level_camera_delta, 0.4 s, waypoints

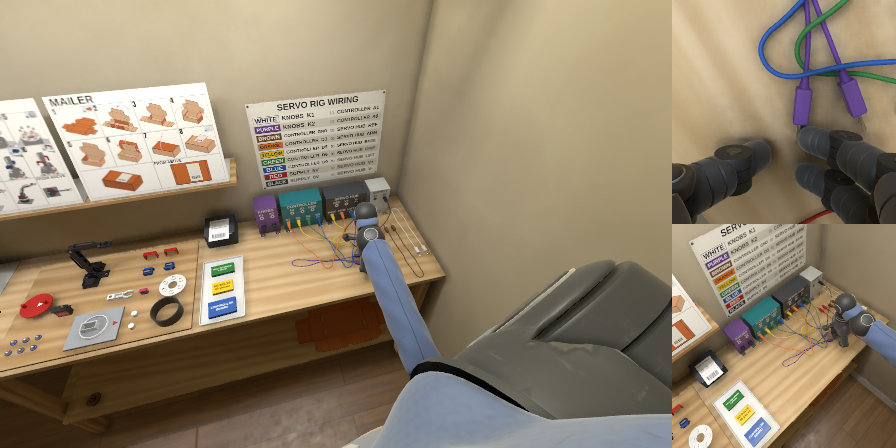R 120 920 695, 10 99 -2, 28 -1 96, 19, tips 0 -21 177, 15 20 178, -15 20 178. Base. Head -34 45. Camera 944, 0 71 71, 100 0 0

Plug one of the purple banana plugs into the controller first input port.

R493495491500515500499t500500500i500500500m500500500 E501500
